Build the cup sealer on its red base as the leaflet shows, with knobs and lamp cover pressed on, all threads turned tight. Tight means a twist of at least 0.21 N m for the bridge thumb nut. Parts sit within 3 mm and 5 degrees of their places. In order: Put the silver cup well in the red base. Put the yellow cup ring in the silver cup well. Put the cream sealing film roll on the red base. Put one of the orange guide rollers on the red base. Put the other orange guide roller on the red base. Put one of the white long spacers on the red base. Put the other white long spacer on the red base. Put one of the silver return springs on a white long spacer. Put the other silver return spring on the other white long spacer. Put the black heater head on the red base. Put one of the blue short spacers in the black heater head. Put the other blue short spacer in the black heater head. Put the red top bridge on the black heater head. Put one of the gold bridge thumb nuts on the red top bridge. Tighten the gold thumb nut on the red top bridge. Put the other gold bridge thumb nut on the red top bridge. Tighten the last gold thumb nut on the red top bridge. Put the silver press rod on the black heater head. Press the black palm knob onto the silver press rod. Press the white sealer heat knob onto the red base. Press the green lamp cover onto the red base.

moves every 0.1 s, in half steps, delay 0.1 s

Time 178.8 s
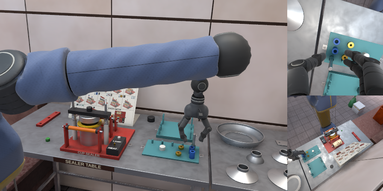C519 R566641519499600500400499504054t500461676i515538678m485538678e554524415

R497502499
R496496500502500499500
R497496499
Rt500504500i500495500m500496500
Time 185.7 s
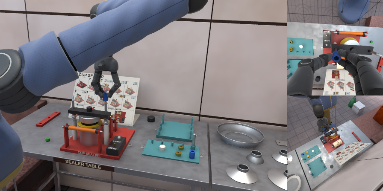C519 R460593530499600500403499522012t500482676i515517678m485518677e533484452

R499522498e506512501
R496540498e508524509
R496560498e510534515
R499552498e510530512
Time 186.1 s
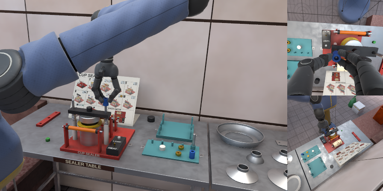C519 R460600530499600500403499522012t500482676i515517678m485518677e533487454

R499528498e508520505
R496508498
hold
hold
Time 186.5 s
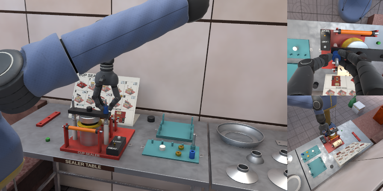C519 R460608530499600500403499522012t500482676i515517677m485518677e534491457

hold
Rt500508497i500494498m500494498
Rt500503499i500498499m500498499
Rt500499500i500501500m500501500
R499496498t500498500i500502500m500502500
R499482498t500497500i500503500m500503500
R497462499t500496500i500504500m500504500
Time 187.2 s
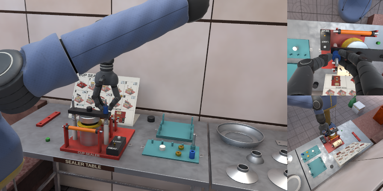C519 R460608530499600500403499522016t500481676i515519678m485519678e534491457

R501432497t500493500i500507500m500507500
R513412494i500505500m500505500e502470461
R545430488e514484444
R576464483t500498500e529514434
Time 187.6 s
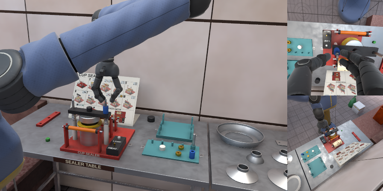C519 R463593529499600501402499522029t500474676i515525678m485526678e535485447

R593500479e537536434
R594524481e537546442
R592536480e534550445
R589542480e533552447
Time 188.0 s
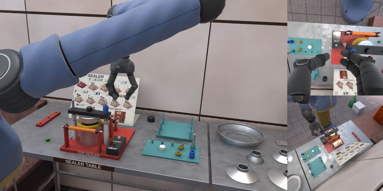C519 R484595525498600500403498522030t500473676i515525678m485526678e543494433

R589544480e530554450
R588546478e527554452
R586548479e523554455
R587550481e520552457
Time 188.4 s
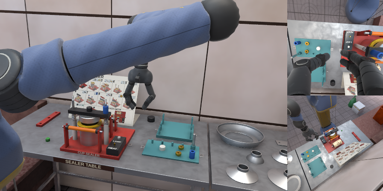C519 R501603522498600500403498522030t500473676i515525678m485526678e548502425

R587548481e517546459
R589548480
R589548480
R586548479
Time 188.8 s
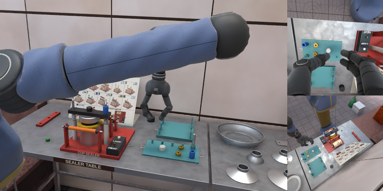C519 R521615518498600500403498522030t500473676i515525678m485526678e552513415

R586548479e509536469
R587548481e506530472
R587548481e506530475
R584552480
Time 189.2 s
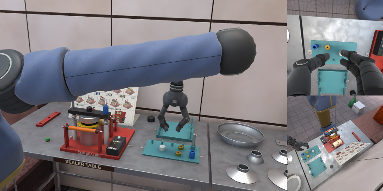C519 R541626514498600500403498522030t500473676i515525678m485526678e554521408

R585554482
R581554482
R555542487
R528528492e503522501
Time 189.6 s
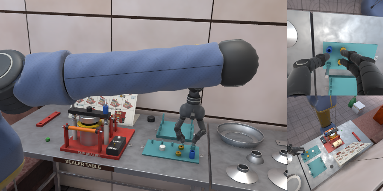C519 R560638510498600500403498522030t500473676i515525678m485526678e555527405

R511512498
hold
hold
hold
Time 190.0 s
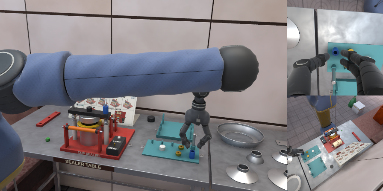C519 R565643509499600500403499522030t500473676i515525678m485526678e556530405

R498510494501500497500e502518499
R497526492e502524496
R498534494e503526501
R499530498e502522503
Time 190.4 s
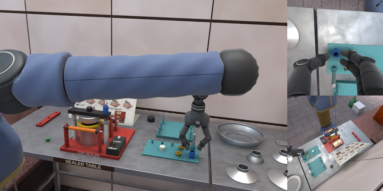C519 R565646508500600500403500522030t500473676i515525678m485526678e556533404

R496524498502500499500
R497514499
R499504498
hold
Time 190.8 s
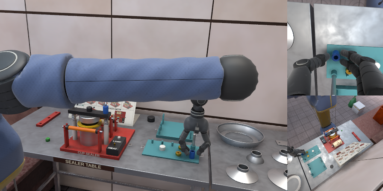C519 R565652508500600501403500522030t500473676i515525678m485526678e556536404

hold
Rt500504500i500497500m500497500
Ri500496500m500496500
Rt500504500i500496500
Rt500504500i500496500m500496500
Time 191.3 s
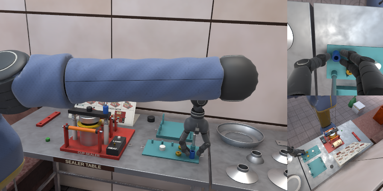C519 R565652508500600501403500522026t500475676i515524678m485524678e556536404

Rt500504500i500496500m500496500
Rt500504500i500496500
Rt500504500i500496500m500496500
Rt500499500i500501500m500496500
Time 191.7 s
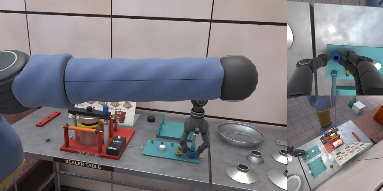C519 R565652508500600501403500522018t500479677i515520678m485520678e556536404

Rt500503499i500498499m500499500
Rt500507497i500495498m500496498
R497496499t500509497i500494498
R497482499t500507498i500495499
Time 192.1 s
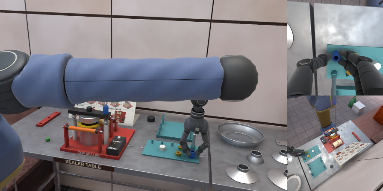C519 R565652508500600501403500522017t500480676i515519678m485519678e556536404

R494462499i500495498m500495498
R484434501
R474414504t500507497i500494498m500494498
R470422505t500508497i500494498m500493498
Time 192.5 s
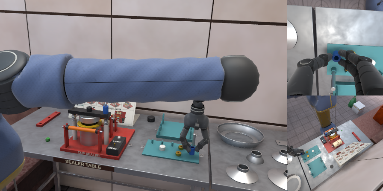C519 R564645509500600501403500522015t500481676i515518677m485519677e556536402

R468442506t500510496i500493498e498478508
R468452506t500510496i500492497m500491497e497468514
R463450509t500508497i500494498m500493498e496462517
R451446509t500506498i500495499m500494499e495456515
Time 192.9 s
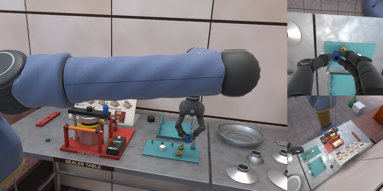C519 R557631510501600502403500522014t500482676i515518677m485519677e556531402

R438442511m500494498e493450519
R428442512t500507498e492452521
R420444515t500508497i500493498m500493497e491452527
R414448517t500510496m500492497e490454530
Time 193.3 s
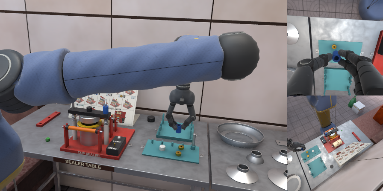C519 R544619512501600501403501522014t500481676i515518678m485519678e554521405

R407452518i500492497e489458535
R406454519e490464537
R406456519e488460541
R407458518e482448542
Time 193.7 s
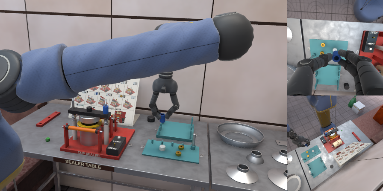C519 R525609516501600501403501522014t500482676i515517678m485519677e552510412

R406458519e478446544
R406458519e478454547
R406458519e478458547
R404458520e476460548
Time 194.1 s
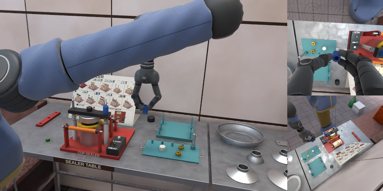C519 R505600520502600501403501522014t500482676i515517678m485519677e547498423

R404456520e473458550
R406458519e472458549
R404458520e470460550
R404458520e466462552
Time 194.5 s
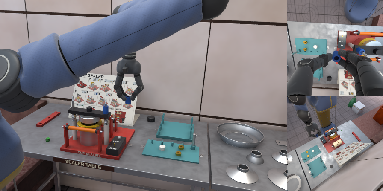C519 R484592525501600501403501522014t500482676i515517678m485519677e540486434

R406458519e464462551
R406458519e461462551
R404458520e458462550
R403460518e456464551
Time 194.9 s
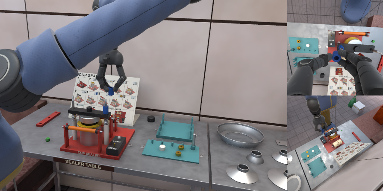C519 R464583529501600501403501522014t500482676i515517678m485519677e530475446

R403460518e454466550
R402466521e451468554
R401474522e448472556
R400488521
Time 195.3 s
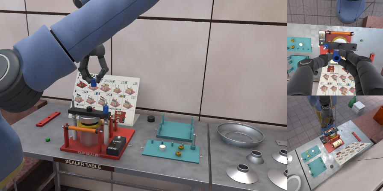C519 R440574534501600501403501522014t500482676i515517678m485519677e515463461

R403508518
R418538516
R439566512e472524565
R465564505
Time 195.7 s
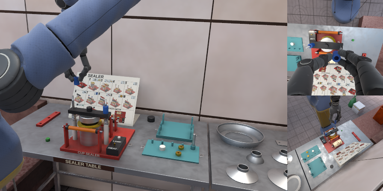C519 R423577537501600501402501522014t500482676i515517678m485519677e506463473

R486544500
R496522498
R499506498t500507498i500495499m500494498
Rt500506498i500496499
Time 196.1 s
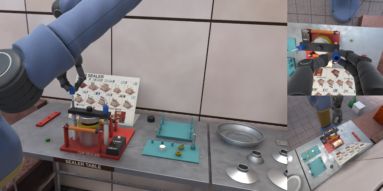C519 R418588538500600501402500522014t500482676i515517678m485519677e504467480

hold
hold
R498500501498500501500
R500502504496500505500
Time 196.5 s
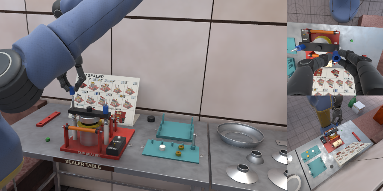C519 R418588538500600501402500522014t500481676i515518678m485519677e504467481

R499508503497500507500
R498514501
R497520499
R496526498
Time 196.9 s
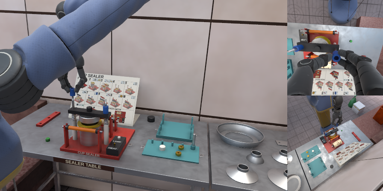C519 R419591539497600499403497522014t500481676i515518678m485518677e507470481

R496526498
R498522497e500510507
R498536497
R498558497
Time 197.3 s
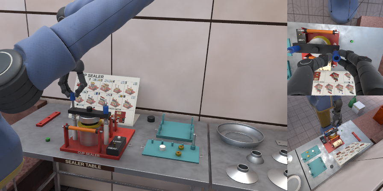C519 R418597539497600499403497522014t500481676i515518678m485519677e507473483

R499554498
R498532501t500508497i500494498
R497512499t500507497i500495498
R498500497502500499500t500507498
